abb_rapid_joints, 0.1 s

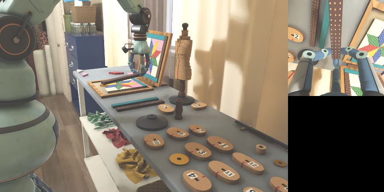R joints -24 36 91 -4 48 -50, 486 223 126, -1 -1 -100, 24 97 -1, 24, tips 0 -20 145, 18 10 145, -17 10 145. Torso joints 286. Base. Camera 29 -767 394, 41 85 -33, 90 -43 -1
MoveAbsJ [-24.2,35.7,90.5,-4.1,48.2,-49.6], vmax, fine, tool0;
g_MoveTo 24.0;
Set_thumb [0.0,-20.2,145.1];
Set_index [17.8,10.1,144.8];
Set_middle [-16.8,9.6,144.7];
Set_torso [286.2];
Set_base [0.0,0.0,0.0];

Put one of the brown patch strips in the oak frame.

MoveAbsJ [-27.7,42.5,81.4,-3.7,50.7,-37.3], vmax, fine, tool0;
g_MoveTo 9.5;
Set_thumb [0.0,-11.1,141.0];
Set_index [5.2,3.2,138.5];
Set_middle [-4.8,2.5,138.7];
Set_base [0.0,0.1,0.0];
